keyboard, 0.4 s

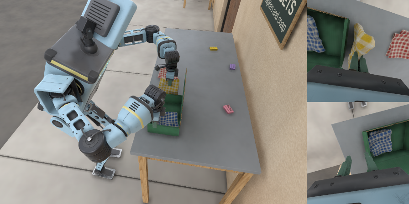R 10 791 642, 2 99 12, 18 -12 98, 40. L 105 849 1004, 1 100 7, 17 -7 98, 3. Base. Camera 973, 0 71 70, 100 0 0

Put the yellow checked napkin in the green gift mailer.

R> a8 r2 s29 i1 L> a4 f8 s24 i3 l1 x1
